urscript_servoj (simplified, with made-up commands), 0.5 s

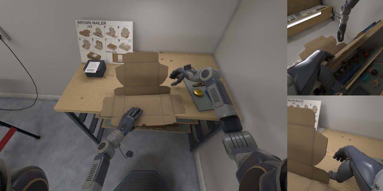R joints 37 45 -46 67 58 -56 10, 647 -180 932, 5 55 -83, 100 0 6, 45, tips 16 19 124, 21 78 125, 4 80 125, -12 82 122, -27 84 109. L joints 11 -19 -14 88 110 -31 -122, 437 38 817, 62 -39 -68, -57 36 -73, 96, tips 16 12 123, 21 -106 124, 4 -107 125, -12 -106 122, -28 -104 102. Torso joints 618. Base. Head 0 52. Camera 105 -1 1473, 62 0 -79, 0 -100 0
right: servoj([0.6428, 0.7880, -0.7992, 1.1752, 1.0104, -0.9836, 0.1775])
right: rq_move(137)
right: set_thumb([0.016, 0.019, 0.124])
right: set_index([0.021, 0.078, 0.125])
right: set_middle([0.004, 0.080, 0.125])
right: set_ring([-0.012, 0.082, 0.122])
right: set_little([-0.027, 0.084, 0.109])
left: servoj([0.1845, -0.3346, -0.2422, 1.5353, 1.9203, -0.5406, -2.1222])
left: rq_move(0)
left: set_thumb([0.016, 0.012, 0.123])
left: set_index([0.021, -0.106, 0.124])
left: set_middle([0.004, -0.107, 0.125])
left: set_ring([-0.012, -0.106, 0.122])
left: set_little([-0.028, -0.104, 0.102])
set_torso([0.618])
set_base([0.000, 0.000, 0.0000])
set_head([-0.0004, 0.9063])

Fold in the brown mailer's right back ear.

right: servoj([0.7591, 0.5978, -0.9377, 1.3968, 0.7508, -0.9861, 0.2452])
right: rq_move(116)
right: set_thumb([0.015, 0.013, 0.124])
right: set_index([0.021, 0.081, 0.125])
right: set_middle([0.004, 0.080, 0.126])
right: set_ring([-0.012, 0.081, 0.122])
left: servoj([0.1593, -0.3290, -0.2350, 1.5191, 1.8632, -0.5011, -2.0685])
left: rq_move(18)
left: set_thumb([0.015, 0.012, 0.123])
left: set_index([0.021, -0.102, 0.125])
left: set_middle([0.005, -0.084, 0.126])
set_base([0.000, 0.000, -0.0001])
